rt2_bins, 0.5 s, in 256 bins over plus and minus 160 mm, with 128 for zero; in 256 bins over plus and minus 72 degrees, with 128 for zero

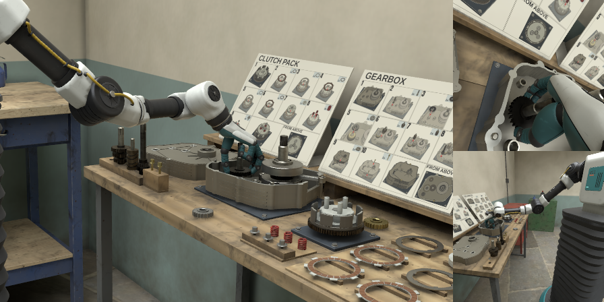R 530 -578 61, 0 -1 -100, 57 -82 1, 52, tips 16 13 124, 24 80 125, 6 80 125, -10 43 56, -22 42 51. Base. Camera -1169 -1126 534, 92 32 -23, 33 -94 3

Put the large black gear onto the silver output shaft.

0 128 128 125 128 128 128 156 127 120 130 128 132 129 128 132 129 128 128 128 128 128 128 128 128 128
